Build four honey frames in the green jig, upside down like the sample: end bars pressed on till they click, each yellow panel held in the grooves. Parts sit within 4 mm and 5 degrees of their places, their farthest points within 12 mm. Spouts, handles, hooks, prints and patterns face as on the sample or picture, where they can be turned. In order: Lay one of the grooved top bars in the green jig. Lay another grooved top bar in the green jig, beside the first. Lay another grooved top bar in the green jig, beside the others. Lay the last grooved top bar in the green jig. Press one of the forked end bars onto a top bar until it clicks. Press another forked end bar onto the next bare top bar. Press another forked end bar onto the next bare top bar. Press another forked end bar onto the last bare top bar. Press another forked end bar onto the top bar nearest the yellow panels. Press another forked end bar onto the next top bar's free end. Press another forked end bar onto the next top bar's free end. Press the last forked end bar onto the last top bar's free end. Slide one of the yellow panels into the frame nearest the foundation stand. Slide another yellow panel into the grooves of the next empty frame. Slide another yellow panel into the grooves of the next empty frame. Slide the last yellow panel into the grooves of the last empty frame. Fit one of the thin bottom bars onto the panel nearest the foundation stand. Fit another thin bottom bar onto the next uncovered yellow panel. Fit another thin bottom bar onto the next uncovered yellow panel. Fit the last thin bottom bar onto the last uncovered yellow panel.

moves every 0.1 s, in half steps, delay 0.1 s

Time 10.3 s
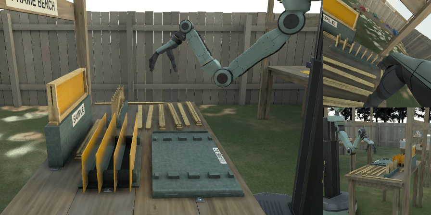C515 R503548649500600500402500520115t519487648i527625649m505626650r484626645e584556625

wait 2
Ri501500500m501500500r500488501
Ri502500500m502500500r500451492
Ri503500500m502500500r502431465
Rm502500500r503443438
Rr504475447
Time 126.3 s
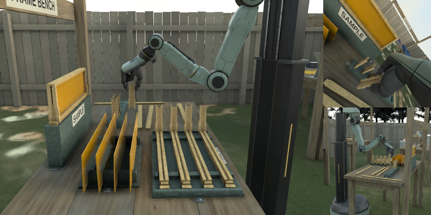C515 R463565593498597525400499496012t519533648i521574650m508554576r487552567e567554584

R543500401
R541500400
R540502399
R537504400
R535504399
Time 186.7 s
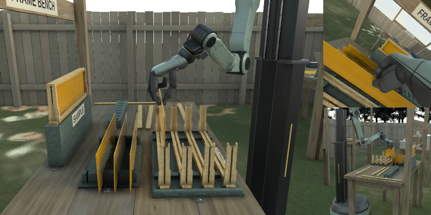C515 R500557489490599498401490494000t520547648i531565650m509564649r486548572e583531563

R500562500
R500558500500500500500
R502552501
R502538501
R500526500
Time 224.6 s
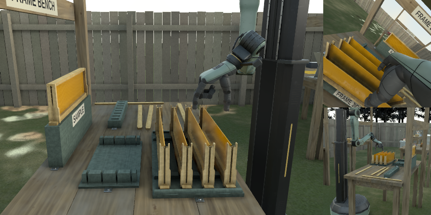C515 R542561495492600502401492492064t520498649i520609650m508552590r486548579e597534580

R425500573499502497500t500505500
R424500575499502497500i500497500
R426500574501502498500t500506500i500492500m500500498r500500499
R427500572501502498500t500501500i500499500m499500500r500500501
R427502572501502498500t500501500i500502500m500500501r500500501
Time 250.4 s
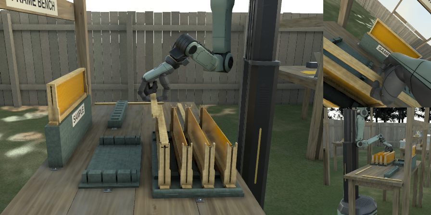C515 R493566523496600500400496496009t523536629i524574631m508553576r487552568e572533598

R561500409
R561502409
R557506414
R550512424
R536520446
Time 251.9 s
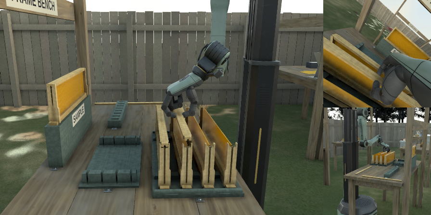C515 R515573491496600500400496497009t523536629i524574631m508553576r487552568e564533579

R500514500
R500512500
R499506502
hold
R500502500
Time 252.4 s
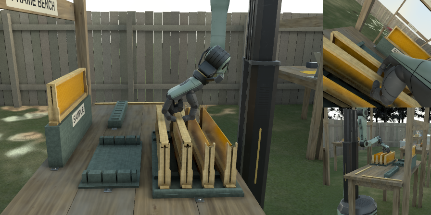C515 R515576491496600500400496497009t523536628i524574631m508553576r487552568e564533580

hold
Rt501512495i502487494r500499500
R500510500t502521490i504479488m500500501r500499501
R500516500t503527486i505474484
R501522503i506474483r499500500
R500522500t504528485i506473483m500501499r500500499
R500520500
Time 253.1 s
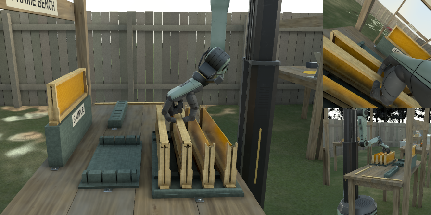C515 R515578491496600500400496497009t523536628i524574630m508554577r486551568e564533580

Rt503528485
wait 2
R500512500t502515494i503485493
R500506500t501500500i500499500
R500504500t500499500i500501500
hold
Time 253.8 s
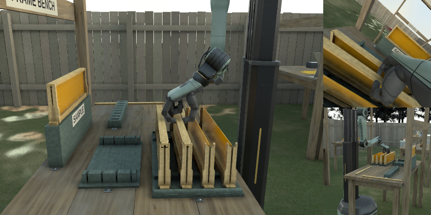C515 R515578491496600500400496497010t523536628i524574631m508554576r487551568e564533580

Rt500498500i500501500
hold
Rt499496500i499503499
hold
Rt500499500i500502500m500500501r500499501
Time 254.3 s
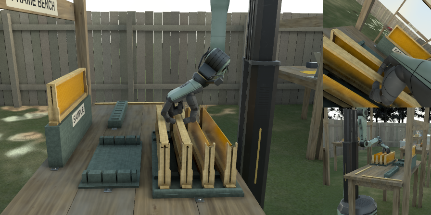C515 R515578491496600500400496497015t522532628i523578630m508554576r487551568e564533580

R500490500t500498500i499504500m500499506r500498506
R500478500t500495500i499507500m500498509
R497460492t500496500m500498509r500499507
R491444481m500500507r500499506
R478446457r500499505
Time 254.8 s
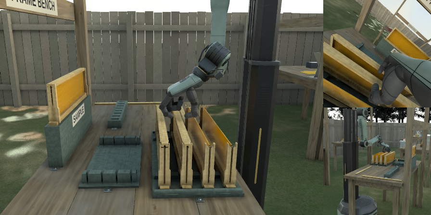C515 R515571489496600500400496497023t522527628i522585630m508552586r487549575e564533578

R465458431m500500503r500500503
R456464418
R448462421
R445466448
R446472484
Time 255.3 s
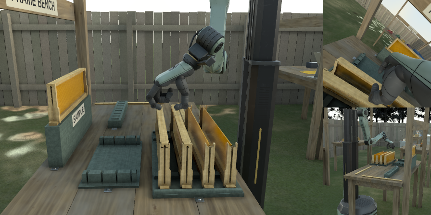C515 R503559471496600501400496497023t522527628i522585630m508552589r487548579e558529557

R449478529
R452486566
R461496590
R469500600
R472504604
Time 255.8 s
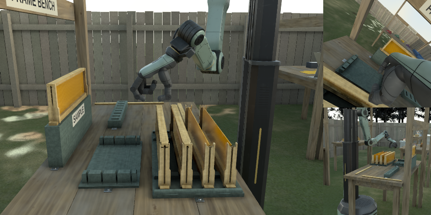C515 R491556485496600500400496497023t522527628i522585630m508552590r487548579e555530562

R473504602
R473504602
R472504604
R472504604
R473504602
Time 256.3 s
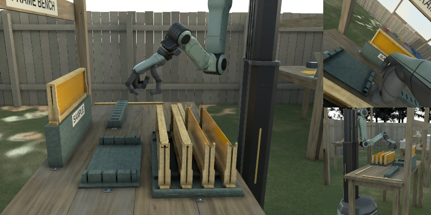C515 R483557514496600500400496497023t522527628i522585630m508552590r487548579e562533582

R473504602
R473504602
R474504600
R473504598
R475504594
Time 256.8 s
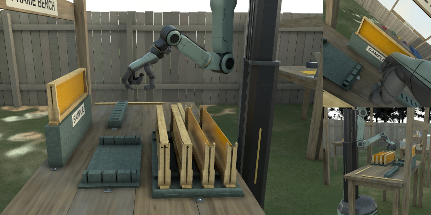C515 R475558545496600499400496497023t522527628i522585630m508552590r487548579e575533594

R475504592502500501500
R476502590
R477502588
R475504588
R474504591
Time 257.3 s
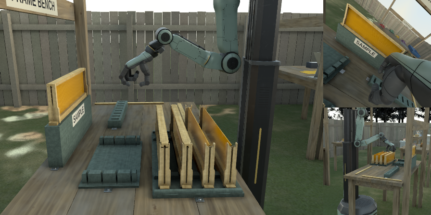C515 R469558568496600499400496497023t522527628i522585630m508552590r487548579e580533591

R475504594
R475504594
R474502596
R472502599
R475504603
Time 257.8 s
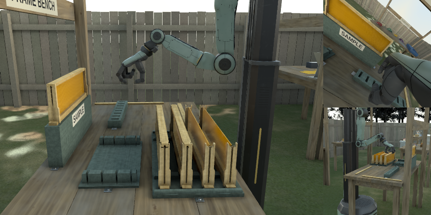C515 R462559595496600499400496497023t522527628i522585630m508552590r487548579e574533587

R481508604
R489510605
R510518599
R533526590501500498500
R557534572
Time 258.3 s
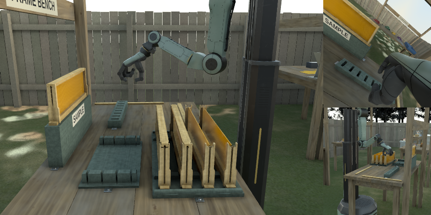C515 R462564626497600499400497496023t522527628i522585630m508552590r487549579e564534589

R577538553502500501500
R589542532
R596542516
R598542507
R597542505
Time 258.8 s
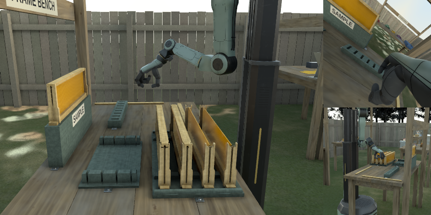C515 R486575635495600499400495496023t522527628i522586630m508552590r487549579e575533577

R597542505
R599542506
R595542504
R589540503
R584540503
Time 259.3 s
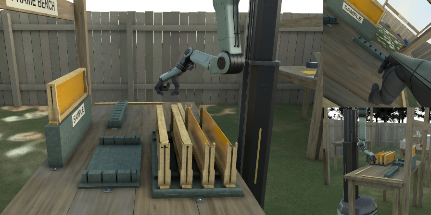C515 R510585636495600500400495496023t522527628i522586630m508552590r487548579e576530564

R581542506
R575550504
R556562502
R537564501
R517550501
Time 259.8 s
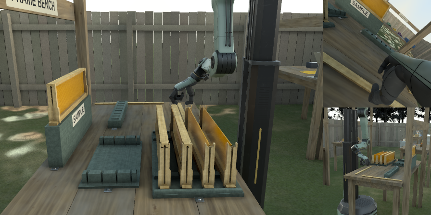C515 R529600637495600500400495496023t522527628i522585630m508552590r487549579e568529559

R506530501
R503512499
R500502500501500498500
hold
R500500500
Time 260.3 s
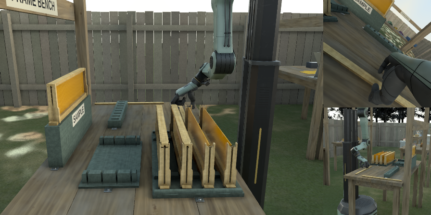C515 R531605637496600500400496496023t522527628i522586630m508552590r487549579e567530560

R500502500t500502500i500498500
R500510500t500505500i501495500
R500518500
R499526502i501495500
R497528501t500502500i500496500
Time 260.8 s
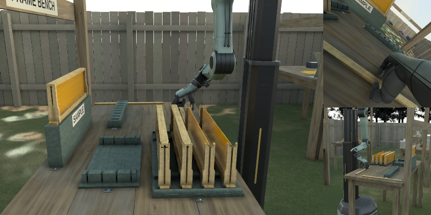C515 R531608637496600500400496496016t522531628i523581630m508552590r487548579e567530560

R500522500i500496500
R500512500t500502500i500496500
Rt500503500i501496500
Rt500504500i501495500
Rt500499500i500499500
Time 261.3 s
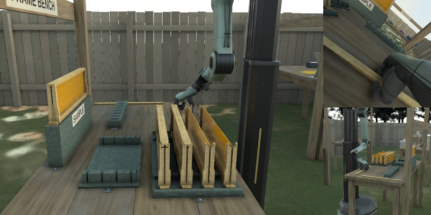C515 R531612637496600500400496496010t522535629i524575631m508552590r487549579e567530562

R500502500t500503498i500497498m500500498r500500499
Rt501507497i501493496m500499496r500500496
Rt501510497i502492496
Rm500500496r500500496
Rt501510497i502490496m500500496r500500497
R500496500i501490496m500500496r500500497
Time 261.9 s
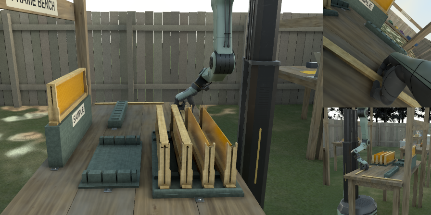C515 R531612637496600500400496496008t523536628i524574630m508552585r487549575e567530562

R500486500m500500496r500501497
R496472500
R485456500m500500496r500501497
R468450498
R444460498m500501498r500501497
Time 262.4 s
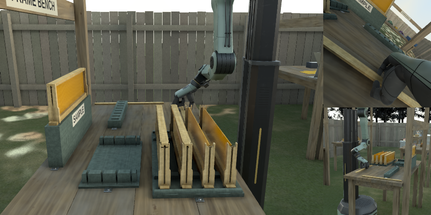C515 R528605637497600500400497496008t523536629i524574630m508552578r487550570e569530560

R424472498
R417478499m500502499r500502498
R414480500
R410478500
R403476500
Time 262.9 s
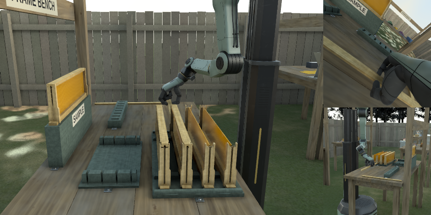C515 R507597637498600500400498496009t523536629i524574630m508554576r487552567e576531568

R398474497
R398472493
R401466485
R406460475
R415454461
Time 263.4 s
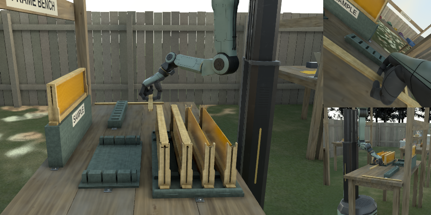C515 R482590635498600500400498496009t523536629i524574630m508554576r487552567e574533580

R428450447
R442444434
R458442424
R474442418
R486442415
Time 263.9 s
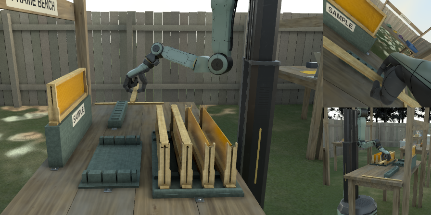C515 R463576619497600500400497496009t523536629i524574630m508554576r487552567e570534586

R492442413
R493442411
R495444410
R499446411
R504452409
